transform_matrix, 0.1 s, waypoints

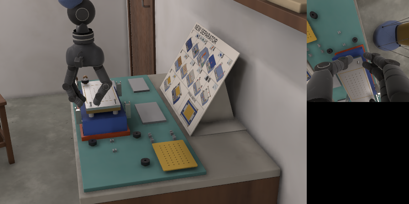R 582 -101 144, -1 0 -100, -95 32 1, 27, tips 0 -25 176, 15 24 177, -15 24 178. Base. Camera 577 -1286 650, 15 90 -41, 98 -18 -2
matrix: -0.321 -0.947 -0.005 0.582 -0.947 0.321 0.003 -0.101 -0.001 0.006 -1.000 0.144; gripper: 0.027; thumb: 0.000 -0.025 0.176; index: 0.015 0.024 0.177; middle: -0.015 0.024 0.178
base: 0.000 0.000 0.000

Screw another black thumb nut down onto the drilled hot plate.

matrix: 0.103 -0.995 -0.007 0.583 -0.995 -0.103 -0.004 -0.145 0.003 0.007 -1.000 0.123; gripper: 0.026
